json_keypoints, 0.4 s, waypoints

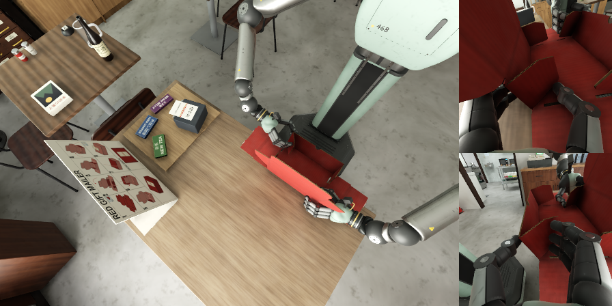R 425 -103 50, -4 96 -27, 100 4 1, 46, tips 0 -33 145, 23 33 147, 0 31 147, -23 30 147. L 570 104 26, 2 -94 -33, -95 9 -29, 59, tips 0 39 145, 23 -38 147, 0 -38 146, -23 -38 146. Base. Camera 865 -19 894, -24 -28 -93, -64 77 -6
{"right": {"points": [430.0, -217.9, 82.9, 392.5, -104.0, 49.7, 458.5, -101.2, 50.4], "thumb": [0.0, -33.1, 145.0], "index": [23.0, 32.9, 146.9], "middle": [0.0, 30.7, 146.7], "ring": [-23.0, 30.4, 146.9]}, "left": {"points": [568.3, 217.6, 65.5, 532.7, 107.6, 14.6, 607.5, 100.8, 37.7], "thumb": [0.0, 38.7, 144.8], "index": [23.0, -38.0, 146.6], "middle": [0.0, -37.5, 146.4], "ring": [-23.0, -37.7, 146.4]}, "base": [0.0, 0.0, 0.000]}

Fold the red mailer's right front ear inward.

{"right": {"points": [438.0, -207.6, 78.1, 404.4, -93.5, 45.0, 462.2, -91.0, 45.5], "thumb": [0.0, -25.5, 145.1], "index": [23.0, 24.2, 146.9], "middle": [0.0, 29.8, 146.7], "ring": [-23.0, 28.4, 146.8]}, "left": {"points": [565.4, 217.0, 54.9, 528.2, 108.1, -0.1, 609.9, 100.6, 27.5], "thumb": [0.0, 46.7, 145.8], "index": [23.0, -35.6, 146.6], "middle": [0.0, -37.9, 146.4], "ring": [-23.0, -38.1, 146.5]}, "base": [-0.1, -0.1, 0.000]}
